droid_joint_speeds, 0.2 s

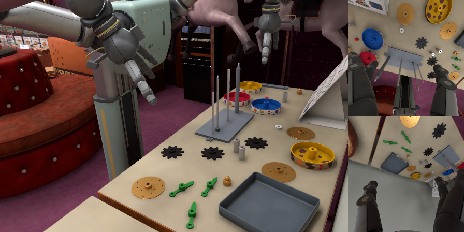R joints 53 123 -34 124 -65 39 -1, 362 -461 1165, 40 30 -87, -49 87 7, 126, tips 0 -76 145, 23 103 129, 0 74 147, -23 103 129. L joints 131 11 -121 85 -72 42 -107, 558 65 1121, -1 0 -100, 5 -100 0, 125, tips 0 73 145, 23 -99 132, 0 -71 147, -23 -99 132. Torso joints 729. Base. Camera 700 -1016 1385, -41 81 -43, 90 42 -6

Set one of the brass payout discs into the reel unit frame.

[0.00, 0.00, 0.00, 0.00, 0.00, 0.00, 0.00, 0.00, 0.000, 0.000, 0.000, 0.000, 0.000, 0.000, 0.000, 0.000, 0.000, 0.000, 0.000, 0.000, -0.26, 0.06, 0.05, -0.20, -0.04, -0.04, 0.58, 0.15, 0.000, -0.035, 0.002, 0.000, 0.000, 0.000, 0.000, 0.033, 0.002, 0.000, 0.000, 0.000, 0.000, 0.000, 0.000, 0.00]
